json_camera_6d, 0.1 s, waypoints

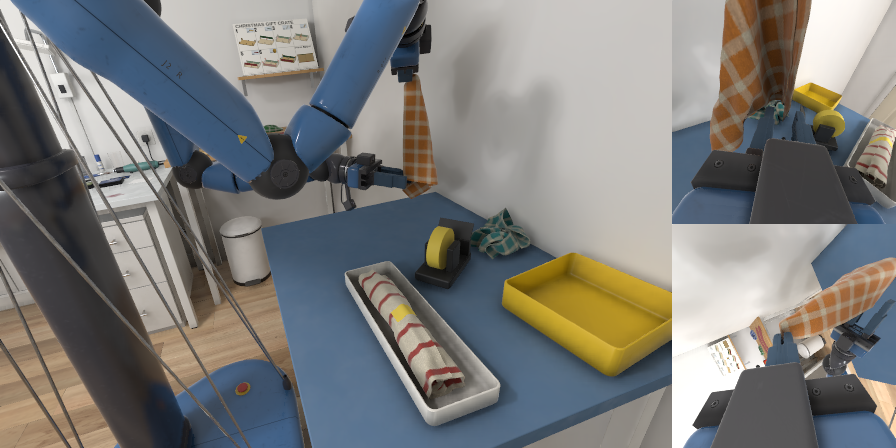R 142 -309 700, 21 16 96, -2 99 -16, 2. L 155 -102 777, 87 21 -44, -49 41 -77, 28. Base. Camera 397, -10 -90 -42
{"right": {"position": [0.142, -0.309, 0.700], "rotation": [0.977, -0.016, -0.210, -0.019, 0.987, -0.162], "gripper": 0.002}, "left": {"position": [0.155, -0.102, 0.777], "rotation": [-0.017, -0.888, -0.460, -0.488, 0.409, -0.771], "gripper": 0.028}, "base": [0.000, 0.000, 0.000]}

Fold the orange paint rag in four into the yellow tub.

{"right": {"position": [0.144, -0.309, 0.700], "rotation": [0.976, -0.019, -0.215, -0.014, 0.988, -0.151], "gripper": 0.000}, "left": {"position": [0.161, -0.102, 0.775], "rotation": [-0.007, -0.884, -0.468, -0.482, 0.413, -0.773], "gripper": 0.027}, "base": [0.000, 0.001, 0.000]}
